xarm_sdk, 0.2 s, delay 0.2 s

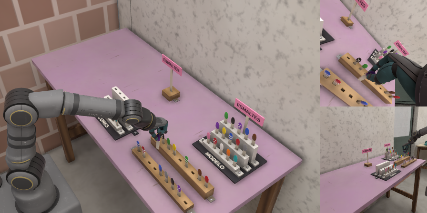R 494 -117 144, 2 0 -100, 100 -1 2, 0, tips 13 31 104, 15 44 106, 6 37 56. Base. Camera -12 -828 1046, 44 61 -66, 81 -58 0
arm.set_servo_cartesian([494.3, -117.5, 144.0, 179.1, 0.0, 89.7])
arm.set_gripper_position(0)
arm.move_thumb(12.8, 31.1, 104.2)
arm.move_index(14.9, 44.3, 105.7)
arm.move_middle(5.7, 36.5, 55.8)
base.move(0.0, 0.0, 0.0)

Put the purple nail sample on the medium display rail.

arm.set_servo_cartesian([473.7, -2.5, 153.2, 178.2, -0.1, 88.9])
arm.set_gripper_position(3)
arm.move_thumb(13.8, 38.5, 102.2)
arm.move_index(15.0, 37.1, 103.5)
arm.move_middle(5.6, 37.5, 54.0)
base.move(-0.1, -0.3, 0.0)
